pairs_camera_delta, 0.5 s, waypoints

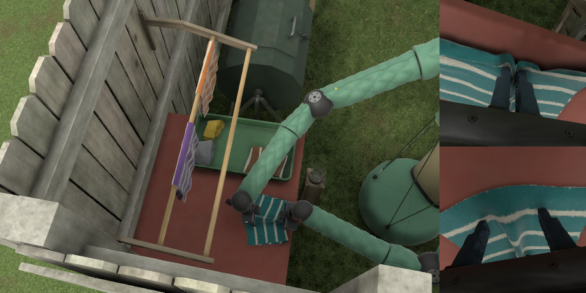R 155 308 1818, 32 43 84, 14 -90 41, 65. L 273 326 1812, -26 34 91, -13 92 -38, 8. Base. Camera 1820, -8 -41 -91

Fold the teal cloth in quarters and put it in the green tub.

R: position x=+0 y=+0 z=+0 | L: position x=+0 y=+1 z=+2 rotation rx=+0.0 ry=+0.1 rz=+0.0 grip=-7 | base forward=+0 left=+0 turn_left=+0.0
